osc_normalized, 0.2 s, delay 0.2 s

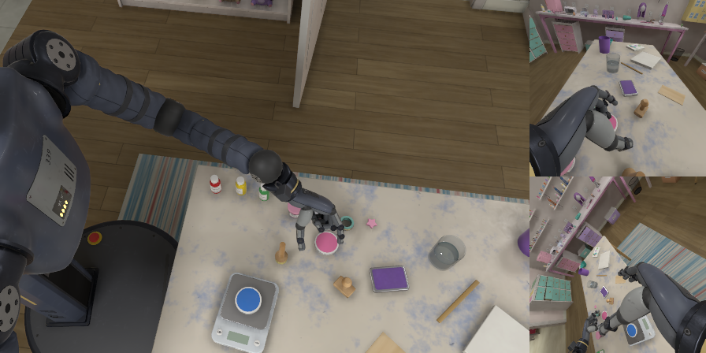R 436 -340 373, 53 79 -30, 66 -61 -43, 96, tips 15 -12 123, 21 106 124, 4 106 125, -13 107 122, -28 104 102. L 612 -5 76, 10 -65 -76, -99 -16 0, 50, tips 15 -2 125, 15 -91 126, 6 -44 74, -10 -40 66, -21 -39 60. Camera 473 -380 1038, 1 50 -87, 100 -2 0

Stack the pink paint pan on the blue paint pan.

[0.000, 0.000, 0.000, 0.000, 0.000, 0.000, -1.00, 0.000, 0.000, 0.000, 0.000, 0.000, 0.000, 0.000, 0.000, 0.000, 0.000, 0.000, 0.000, 0.000, 0.000, 0.000, 0.015, 0.079, -0.022, -0.002, 0.001, 0.023, -0.06, 0.000, 0.000, 0.000, 0.000, 0.000, 0.000, 0.000, 0.000, 0.000, 0.000, 0.000, 0.000, 0.000, 0.000, 0.000]
